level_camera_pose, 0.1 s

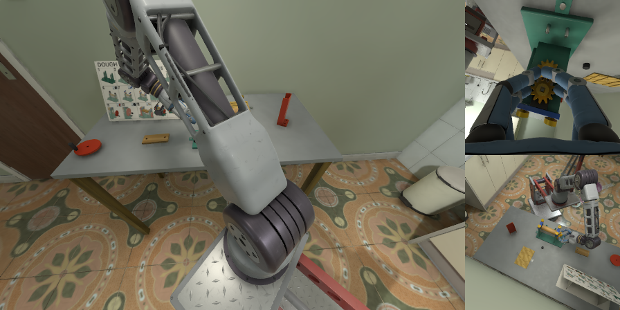R -153 361 553, 76 64 -12, -7 27 96, 0, tips 18 -8 146, 18 5 146, -18 27 147, -18 -28 147. Base. Head -51 47. Camera 480, 0 73 68, 100 0 0
R462590388576564488493527596000t500500500i500500500m500500500r500500500 B500500500 E500500

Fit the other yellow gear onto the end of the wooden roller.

R463590388t500502499i500496499m500495499r500505499 E501500
